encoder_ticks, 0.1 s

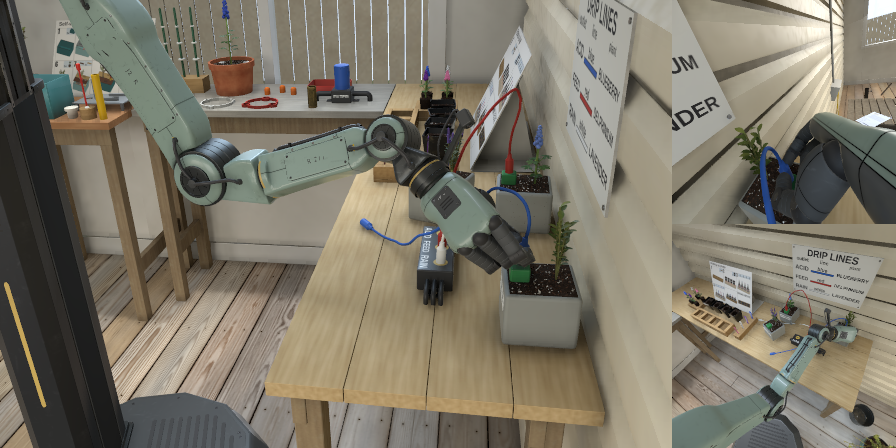R joints 26 23 87 -26 -58 91, 719 -372 934, 74 -8 -67, -12 -99 -2, 2, tips 21 41 128, 24 70 131, 8 53 78, -14 49 70. Torso joints 640. Base. Camera 383 -1158 1385, 7 90 -43, 99 -10 -5
2343,2305,3042,1755,1383,3088,2,21,41,128,24,70,131,8,53,78,-14,49,70,640,0,0,2048

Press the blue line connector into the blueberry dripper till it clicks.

2343,2305,3042,1756,1382,3087,0,25,56,121,28,56,122,8,54,75,-14,50,68,640,0,0,2048
